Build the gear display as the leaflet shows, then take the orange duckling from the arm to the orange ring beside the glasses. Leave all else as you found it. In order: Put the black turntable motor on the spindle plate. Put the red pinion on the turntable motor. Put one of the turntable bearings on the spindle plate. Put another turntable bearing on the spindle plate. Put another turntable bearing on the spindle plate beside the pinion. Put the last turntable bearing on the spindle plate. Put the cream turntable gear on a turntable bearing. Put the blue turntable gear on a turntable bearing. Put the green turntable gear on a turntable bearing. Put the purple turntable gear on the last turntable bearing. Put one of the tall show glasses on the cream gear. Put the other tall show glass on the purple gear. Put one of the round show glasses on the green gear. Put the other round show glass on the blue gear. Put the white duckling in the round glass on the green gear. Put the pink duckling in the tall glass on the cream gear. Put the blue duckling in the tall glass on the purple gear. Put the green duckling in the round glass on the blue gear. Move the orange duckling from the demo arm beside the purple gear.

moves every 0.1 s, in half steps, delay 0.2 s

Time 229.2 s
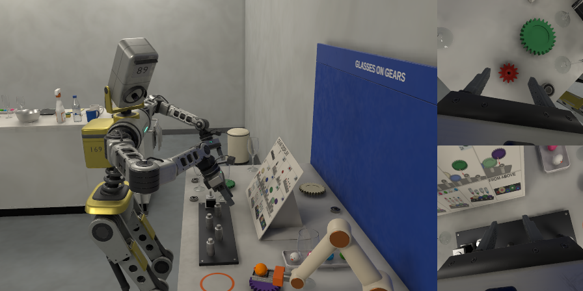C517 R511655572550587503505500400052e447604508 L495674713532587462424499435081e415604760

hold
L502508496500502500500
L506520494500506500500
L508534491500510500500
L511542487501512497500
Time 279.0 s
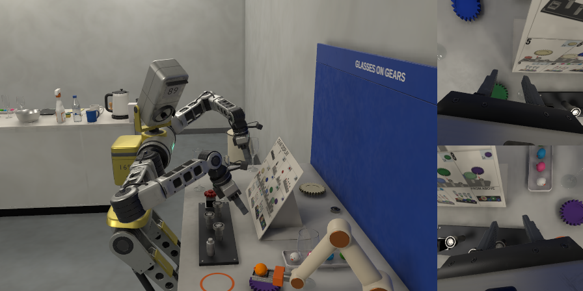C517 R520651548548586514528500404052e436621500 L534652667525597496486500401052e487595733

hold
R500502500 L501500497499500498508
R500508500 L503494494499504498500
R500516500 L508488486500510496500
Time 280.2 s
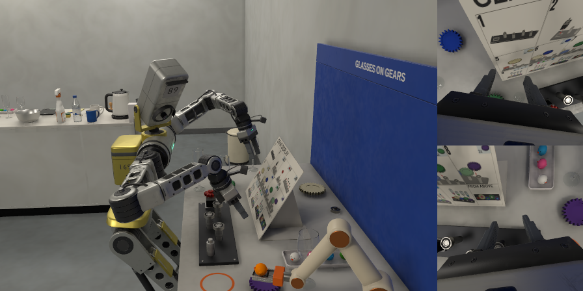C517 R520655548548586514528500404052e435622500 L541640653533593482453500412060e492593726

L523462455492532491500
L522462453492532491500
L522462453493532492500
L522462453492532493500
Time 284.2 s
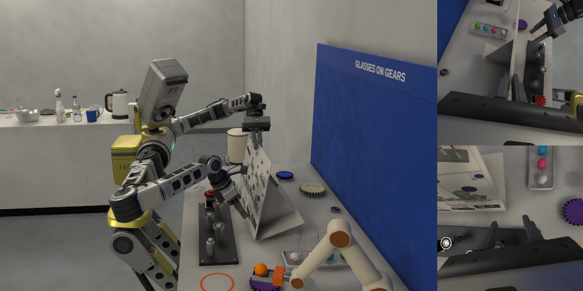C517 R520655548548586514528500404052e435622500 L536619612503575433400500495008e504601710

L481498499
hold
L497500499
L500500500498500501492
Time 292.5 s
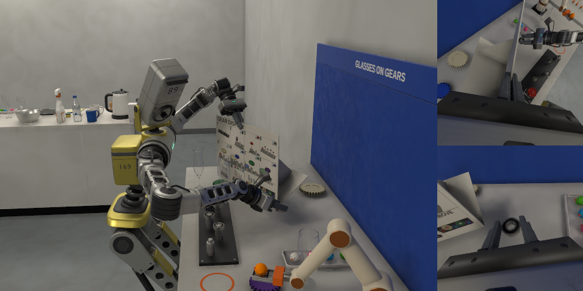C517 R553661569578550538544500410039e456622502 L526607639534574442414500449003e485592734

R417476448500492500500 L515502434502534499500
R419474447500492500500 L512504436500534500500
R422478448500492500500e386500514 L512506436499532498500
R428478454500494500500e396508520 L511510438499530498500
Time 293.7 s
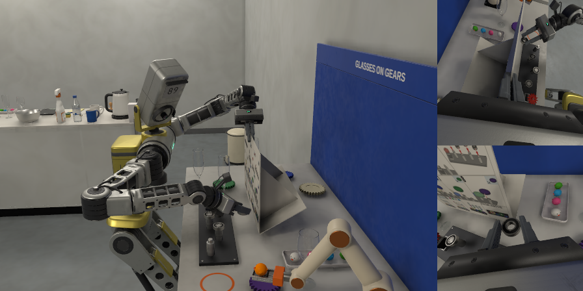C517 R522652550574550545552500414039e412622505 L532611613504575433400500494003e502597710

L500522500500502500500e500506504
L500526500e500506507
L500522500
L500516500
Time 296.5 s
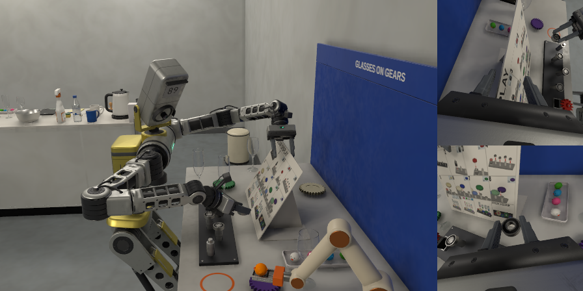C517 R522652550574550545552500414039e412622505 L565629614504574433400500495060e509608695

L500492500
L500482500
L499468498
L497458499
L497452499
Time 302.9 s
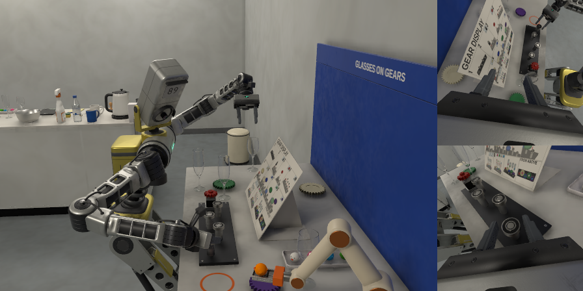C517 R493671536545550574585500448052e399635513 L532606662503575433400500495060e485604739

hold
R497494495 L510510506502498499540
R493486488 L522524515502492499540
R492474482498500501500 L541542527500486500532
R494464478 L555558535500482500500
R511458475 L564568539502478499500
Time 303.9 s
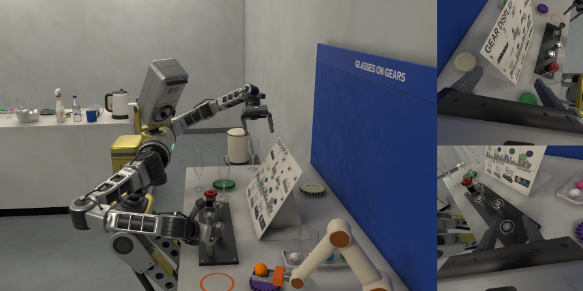C517 R496659529545550574585500448052e404632509 L549624673517575437403500474110e484612742

R531476494 L569572532502476499500
R516488496 L569574520502474499500
L570574506502472499500e521518481
L571574487502470499500e526512473
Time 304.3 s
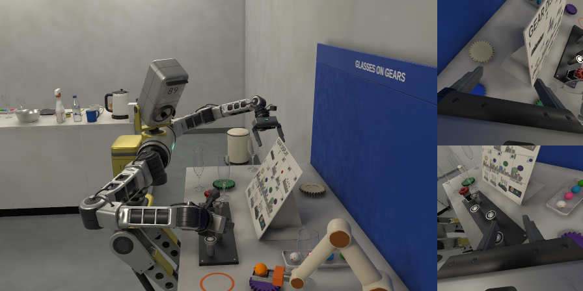C517 R505652527545550574585500448052e411630506 L565640681528576441410500457110e487618741

L570572474500470500500
L567570464500470500500
L564568459500470500500
L561566458500472500500
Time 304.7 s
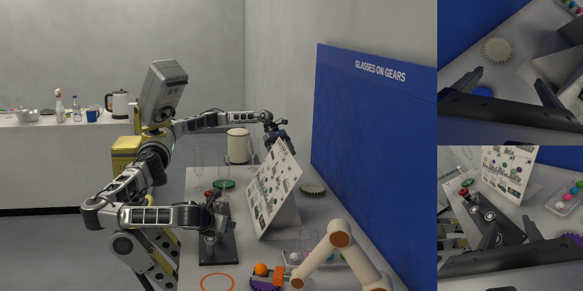C517 R505652527545550574585500448052e411630506 L580657678539577449421500439110e494621733

L557560458501474497500
L543546466501478497500
L527528478500486500500
L513512490
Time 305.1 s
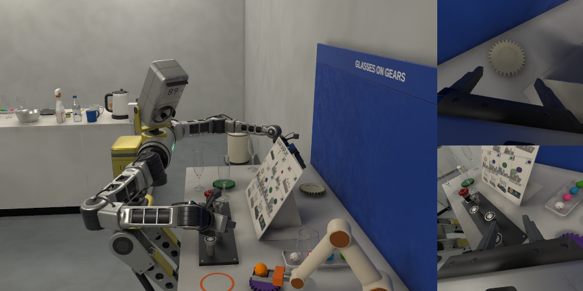C517 R505652527545550574585500448052e411630506 L593671669549577458435500424110e501626721

L505502497499498498500
hold
hold
L499500498
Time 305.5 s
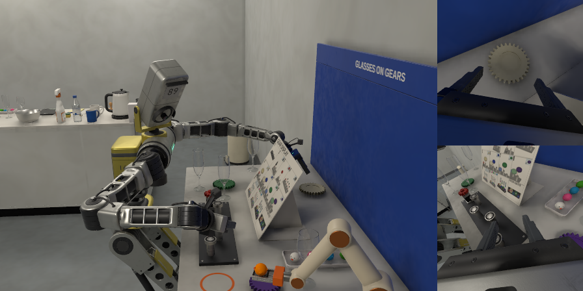C517 R505652527545550574585500448052e411630506 L596673667551576460438500421110e502626719

hold
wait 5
L502500499
hold
hold
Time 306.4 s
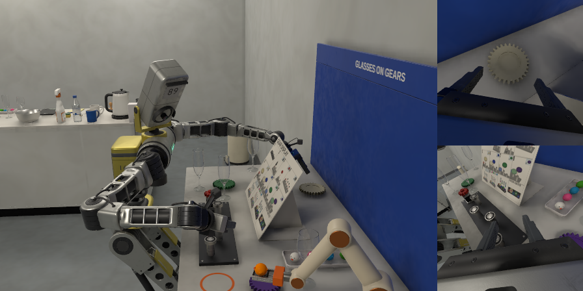C517 R505652527545550574585500448052e411630506 L596673667551576460438500421110e502626719

hold
L502508503501502502500
L504518507501506502500
L506534506500508500500
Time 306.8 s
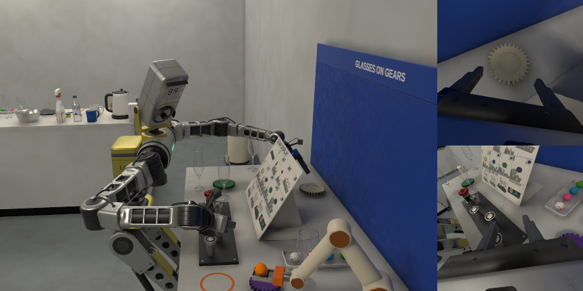C517 R505652527545550574585500448052e411630506 L596674667551577460438500422110e503627719

L506544503500508500500
L511544499
L514538492
L517524486500500500500
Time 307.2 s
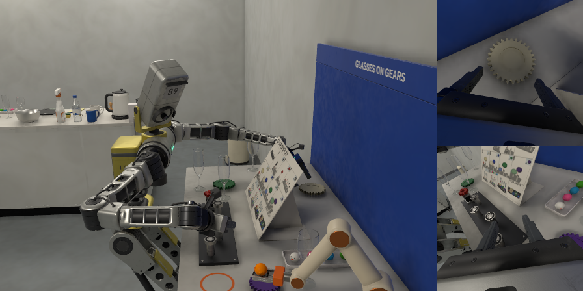C517 R505652527545550574585500448052e411630506 L598682668548577458434500425110e504632715

L518512483
L514504488
L508504493
hold
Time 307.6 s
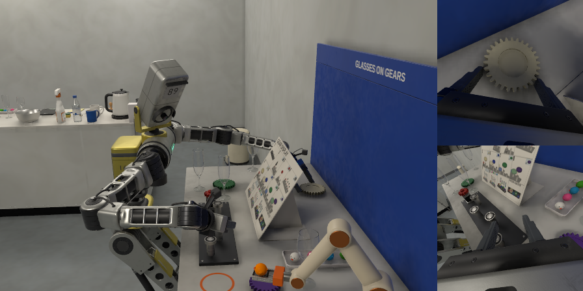C517 R505652527545550574585500448052e411630506 L601686665548577458434500425110e506634708

hold
L500500500500500500460
L500500500500500500460
L500498500500500500460
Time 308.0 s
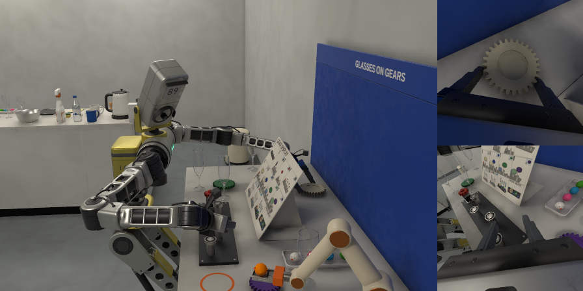C517 R505652527545550574585500448052e411630506 L602686665548577458434500425108e506634707

L500498500500500500490
L500500500500500500490
L502500499500500500490
hold
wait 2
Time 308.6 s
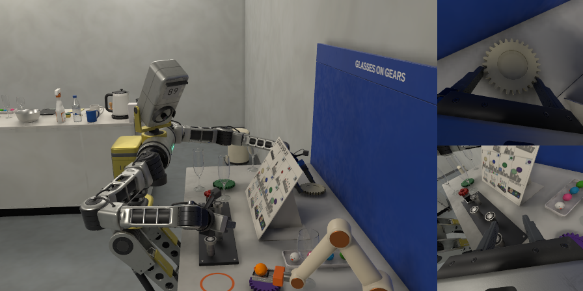C517 R505652527545550574585500448052e411630506 L602686664548577458434500425107e506634707

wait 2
L498488501
L497474502
L499448498499502498500
R499498503 L499426491499504498500
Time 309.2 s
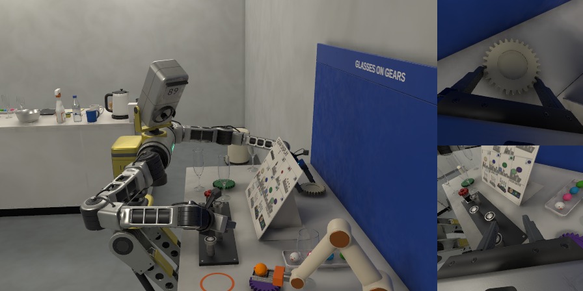C517 R505652527545550574585500448052e411630506 L601684665548577458434500425107e506633708

L499408482499508498500
R500500500 L499398475500508500500
L499396470500510500500
L497396467500510500500
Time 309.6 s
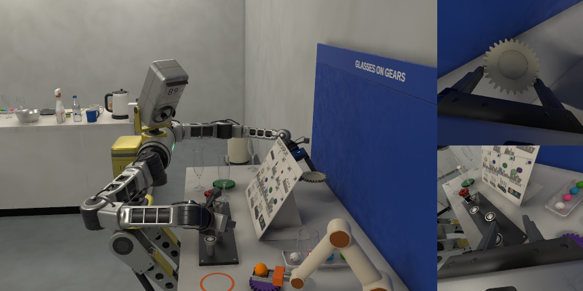C517 R505652527545550574585500448052e411630506 L601665661546577456431500428107e507624708

L493398467500508500500
L486398464499508498500
L477400465499508498500
L467404466500508500500
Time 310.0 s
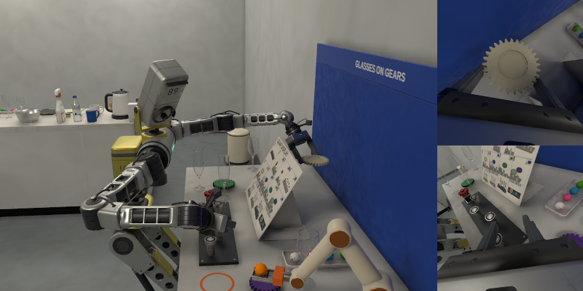C517 R505652527545550574585500448052e411630506 L600643654543577452426500433107e508613702

L456410463500508500500
L444418463500506500500
L432430463500506500500
L421442462498506501500
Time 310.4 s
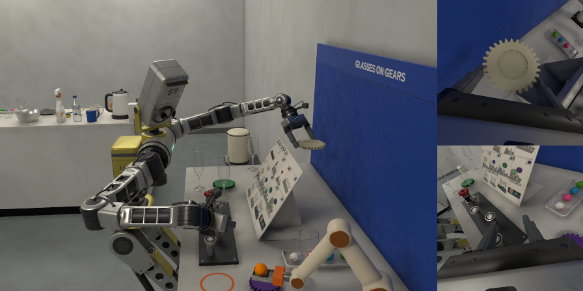C517 R505652527545550574585500448052e411630506 L590623646541577451422501437107e506603703

L411460461498508501500
L406478461500508500500e479480544
L404494461500506500500e480484541
L401506460498506501500e481490536
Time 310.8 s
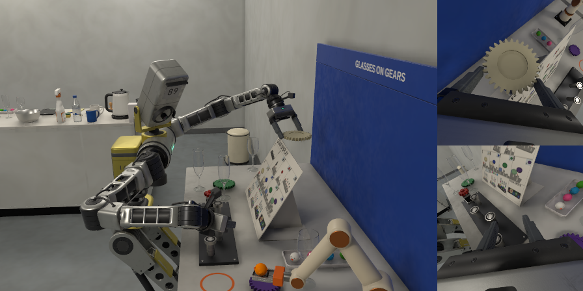C517 R505652527545550574585500448052e411630506 L571614637538577449419501441107e502598712

L401518460498508501500
L404528461498508501500
L409540462500508500500
L412550463501506502500
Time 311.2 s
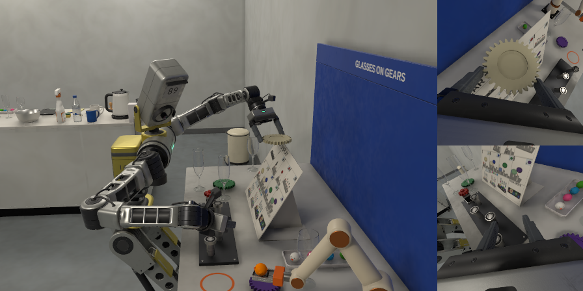C517 R505652527545550574585500448052e411630506 L550617628536576446416501445107e498596719

L417558464499506503500
L420562465498506501500
L423568466500506500500
L423570466500506500500
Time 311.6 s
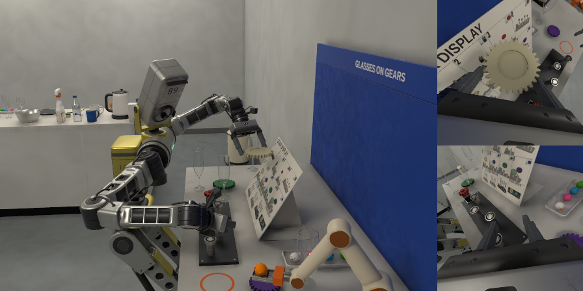C517 R505652527545550574585500448052e411630506 L531629620533577445414500449107e498598720

L424570468500506500500e512506481
L425570469500506500500
L427572468500506500500
L428574470498506501500
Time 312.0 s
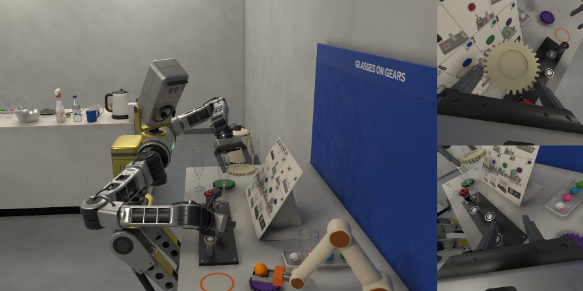C517 R505652527545550574585500448052e411630506 L514645613531577444412501452107e501600716

L431572475498506501500
L436566481500506500500
L453550486e517528465
Re500508500 L470532492500502500500e510516478
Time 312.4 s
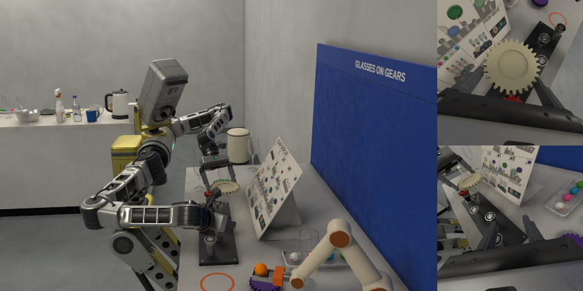C517 R505652527545550574585500448052e411630506 L499661607528576442410500456107e506608707

L485516497
hold
hold
hold
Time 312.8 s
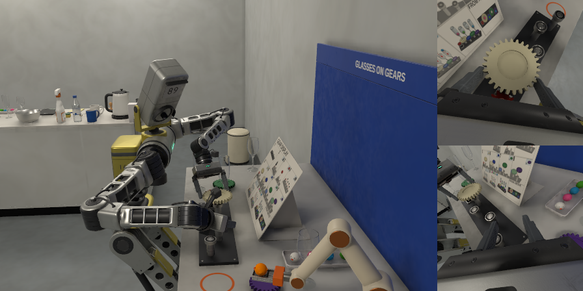C517 R505652527545550574585500448052e411631506 L495665606528577442410500457107e508610703

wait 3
L502500499503500501500
L502502496509500504500
L503504494513500506500
L504504495515498505500
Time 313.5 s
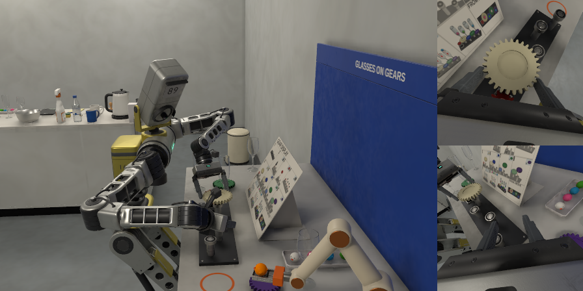C517 R505652527545550574585500448052e411631506 L495666606527579445410500457107e508609702

L503504498511498503500
L502506499
L500506500
L500506500
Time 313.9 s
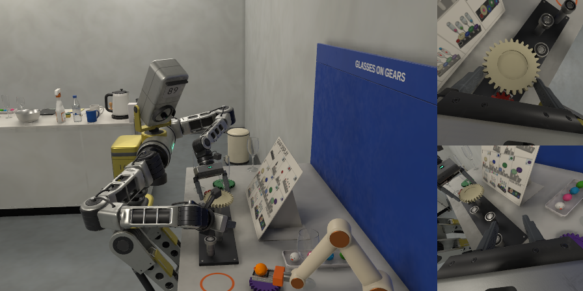C517 R505652527545550574585500448052e411631506 L496667605525584451410501456107e508607698

L498504501
L498502504
L499500505
L499500505
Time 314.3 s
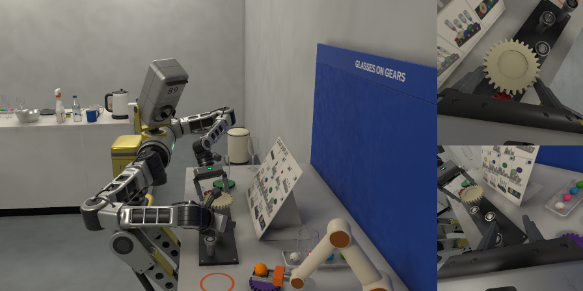C517 R505652527545550574585500448052e411631506 L496668605525584451410501456107e508608698

L498502504497500499500
L499504503492500498500
L499504503489500497500
L499504503489500497500
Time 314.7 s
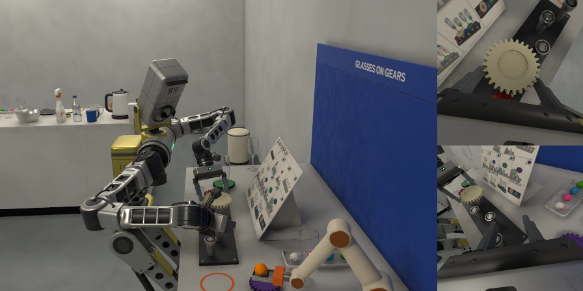C517 R505652527545550574585500448052e411631506 L496669606525582448410500456107e508609700

L501504502491500496500
L500504500494500497500e500508507
L500504500496500498500e500504504
L502506499e501504502
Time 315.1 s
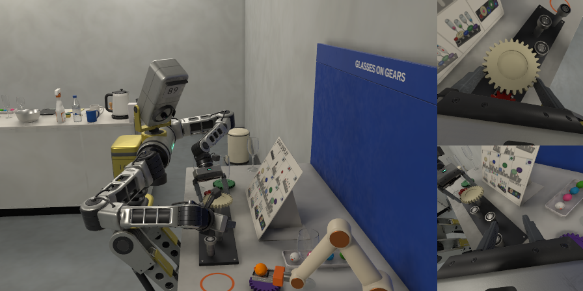C517 R505652527545550574585500448052e411631506 L495670606527577443410499457107e508613703

L502508499e501506497
L500508500e500506496
L500506500
hold
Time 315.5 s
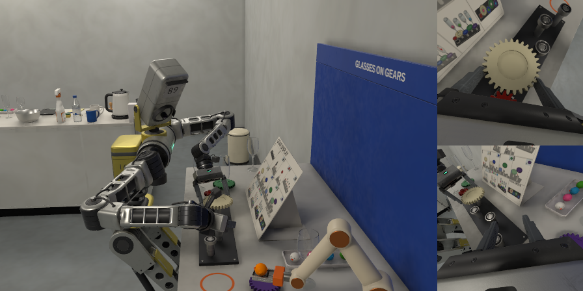C517 R505652527545550574585500448052e411631506 L496671606528577442410500457107e508614703

hold
hold
L500502500500500500514
hold
hold
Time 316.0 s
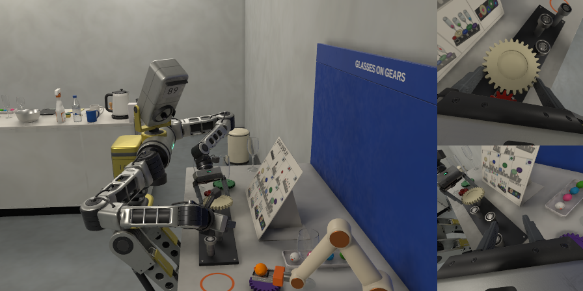C517 R505652527545550574585500448052e411631506 L496671606528577442410500457110e508615703

hold
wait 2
L499490503
L500478507500498500500
L506460510500496500500
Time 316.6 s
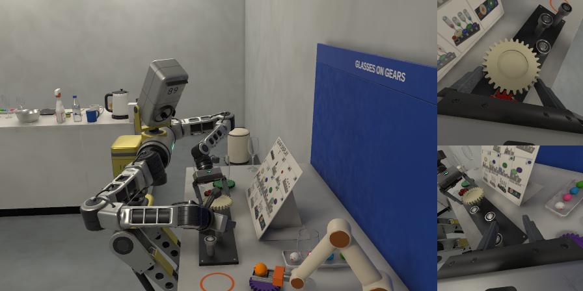C517 R505652527545550574585500448052e411631506 L495671606528577442410500457110e508614703

L516446516503494501500
L539440519506486503500e484442525
L559438522507480505500e481444523
L572438530507476505500e478456531
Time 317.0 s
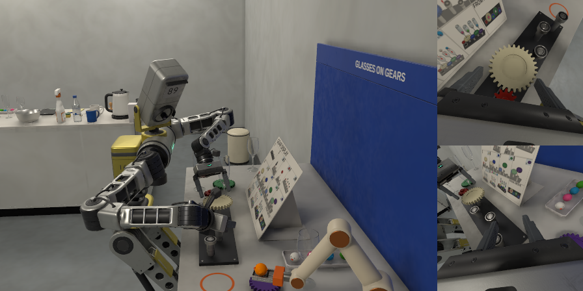C517 R505652527545550574585500448052e411631506 L498662609530578444412500453110e506605707

L576442544507474505500e477466536
R500500500 L575444554506474503500e474472540
L573448559505474504500e473478538
L572450565506474506500
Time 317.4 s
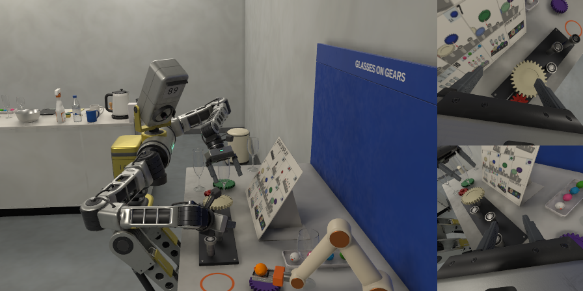C517 R505652527545550574585500448052e411631506 L514649617536582455422500438110e500597715

L571450568506474506500
L568452567505472504500
L568452567505472504500
L569452569505474504500
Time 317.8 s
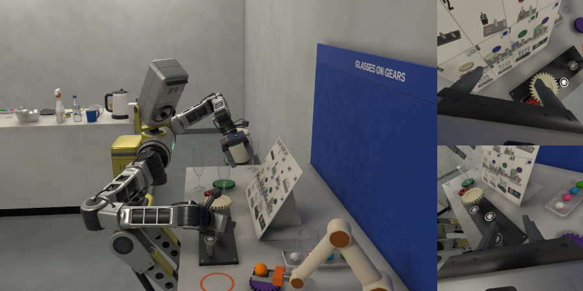C517 R505652527545550574585500448052e411631506 L530637632540585465436499423110e495594722

L569454569505474504500
L569456569504472507500
L569458569504472507500
L572460569503474505500
